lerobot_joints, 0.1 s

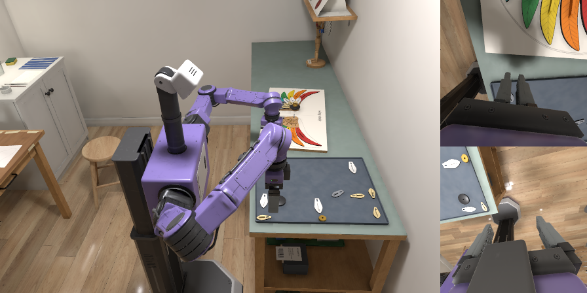R joints 152 51 65 112 -3 -125 100, 376 -196 1152, 0 0 -100, 0 -100 0, 94. L joints 125 92 62 121 52 119 65, 396 400 934, 1 1 -100, 97 -24 0, 16. Torso joints 690. Base. Camera 331 -945 1893, -11 80 -59, 99 9 -6
{"right_j1.pos": 151.9, "right_j2.pos": 50.9, "right_j3.pos": 64.7, "right_j4.pos": 111.6, "right_j5.pos": -3.0, "right_j6.pos": -125.2, "right_j7.pos": 100.0, "right_grip.pos": 100, "left_j1.pos": 124.6, "left_j2.pos": 92.0, "left_j3.pos": 62.3, "left_j4.pos": 121.1, "left_j5.pos": 51.8, "left_j6.pos": 118.7, "left_j7.pos": 65.2, "left_grip.pos": 17, "t1.pos": 690.0, "forward.pos": 0.0, "left.pos": 0.0, "turn_left.pos": 0.0}

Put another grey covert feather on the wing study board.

{"right_j1.pos": 151.9, "right_j2.pos": 50.9, "right_j3.pos": 64.7, "right_j4.pos": 111.6, "right_j5.pos": -3.0, "right_j6.pos": -125.2, "right_j7.pos": 100.0, "right_grip.pos": 100, "left_j1.pos": 123.6, "left_j2.pos": 85.2, "left_j3.pos": 61.0, "left_j4.pos": 128.7, "left_j5.pos": 58.5, "left_j6.pos": 111.7, "left_j7.pos": 102.9, "left_grip.pos": 17, "t1.pos": 689.9, "forward.pos": 0.0, "left.pos": 0.0, "turn_left.pos": 0.0}
